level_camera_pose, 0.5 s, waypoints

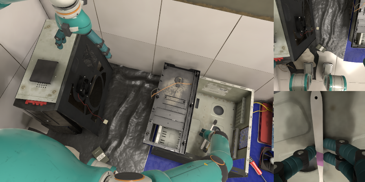R 389 1120 232, 13 96 25, -85 -2 52, 8, tips 0 -12 145, 12 12 146, -12 12 146. L -155 498 362, 0 100 0, 96 0 -29, 126, tips 0 75 145, 12 -74 147, -12 -74 147. Camera 1163, 0 91 41, 100 0 0
R597780308513596525415498552008t500500500i500500500m500500500 L461624341500600500596500471126t500500500i500500500m500500500

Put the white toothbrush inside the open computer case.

R597780308513596525414498552011t500498500i500502500m500502500
